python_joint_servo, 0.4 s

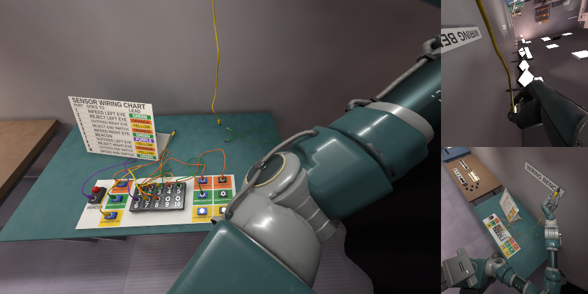R joints 36 130 -31 106 95 33 -85, 456 -484 811, 64 -41 65, 56 83 -3, 2, tips 13 35 124, 16 59 125, 7 45 63, -10 43 56, -22 42 50. Torso joints 855. Base. Head -53 55. Camera 95 -64 706, 35 -45 -82, -80 -61 0
arm.servo_j([0.629, 2.274, -0.533, 1.856, 1.657, 0.570, -1.482])
arm.gripper.move(0.002)
arm.move_thumb(0.013, 0.035, 0.124)
arm.move_index(0.016, 0.059, 0.125)
arm.move_middle(0.007, 0.045, 0.063)
arm.move_ring(-0.010, 0.043, 0.056)
arm.move_little(-0.022, 0.042, 0.050)
torso.move(0.855)
base.move(0.000, 0.000, 0.000)
head.move(-0.919, 0.957)

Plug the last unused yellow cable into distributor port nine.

arm.servo_j([0.614, 2.259, -0.525, 1.843, 1.654, 0.572, -1.488])
arm.gripper.move(0.000)
arm.move_thumb(0.015, 0.047, 0.121)
arm.move_index(0.018, 0.048, 0.121)
arm.move_little(-0.022, 0.042, 0.051)
head.move(-0.919, 0.955)
